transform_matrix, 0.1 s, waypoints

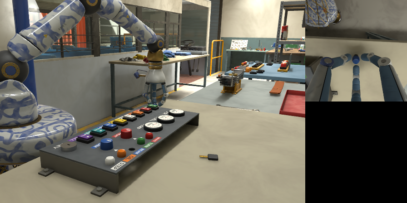R 311 488 33, 0 0 -100, 46 89 0, 29, tips 0 -22 147, 19 11 146, -20 12 146. Base. Camera 846 -513 322, -46 85 -24, 88 48 1
matrix: -0.888 0.460 0.003 0.311 0.460 0.888 -0.004 0.488 -0.004 -0.002 -1.000 0.033; gripper: 0.029; thumb: 0.000 -0.022 0.147; index: 0.019 0.011 0.146; middle: -0.020 0.012 0.146
base: 0.000 0.000 0.000

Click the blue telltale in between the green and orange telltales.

matrix: -0.888 0.460 0.003 0.311 0.460 0.888 -0.003 0.488 -0.004 -0.001 -1.000 0.027; gripper: 0.021; thumb: 0.000 -0.017 0.147; index: 0.016 0.010 0.146; middle: -0.017 0.010 0.146
